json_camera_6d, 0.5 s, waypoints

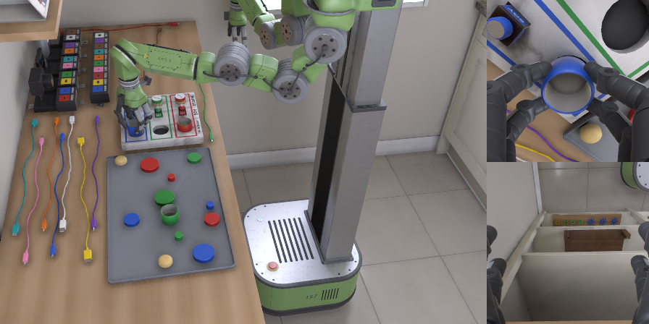R -27 -490 2312, -3 75 66, 17 65 -74, 126, tips 18 -74 147, 18 74 147, -18 74 147, -18 -74 147. L -341 -117 1782, -2 75 66, 83 38 -41, 27, tips 19 21 146, 18 -22 146, -18 -23 146, -18 23 146. Base. Camera 1157, 3 -75 -66
{"right": {"position": [-0.027, -0.490, 2.312], "rotation": [0.984, -0.096, 0.147, 0.174, 0.655, -0.736], "gripper": 0.126, "thumb": [0.018, -0.074, 0.147], "index": [0.018, 0.074, 0.147], "middle": [-0.018, 0.074, 0.147], "ring": [-0.018, -0.074, 0.147]}, "left": {"position": [-0.341, -0.117, 1.782], "rotation": [0.564, -0.536, 0.628, 0.826, 0.385, -0.413], "gripper": 0.027, "thumb": [0.019, 0.021, 0.146], "index": [0.018, -0.022, 0.146], "middle": [-0.018, -0.023, 0.146], "ring": [-0.018, 0.023, 0.146]}, "base": [0.000, 0.000, 0.000]}

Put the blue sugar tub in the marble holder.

{"right": {"position": [-0.027, -0.489, 2.312], "rotation": [0.984, -0.096, 0.147, 0.174, 0.654, -0.736], "gripper": 0.126, "thumb": [0.018, -0.074, 0.147], "index": [0.018, 0.074, 0.147], "middle": [-0.018, 0.074, 0.147], "ring": [-0.018, -0.074, 0.147]}, "left": {"position": [-0.338, -0.115, 1.785], "rotation": [0.562, -0.536, 0.630, 0.827, 0.384, -0.411], "gripper": 0.012, "thumb": [0.019, 0.010, 0.142], "index": [0.019, -0.005, 0.140], "middle": [-0.017, -0.007, 0.140], "ring": [-0.017, 0.006, 0.140]}, "base": [0.000, 0.000, 0.000]}
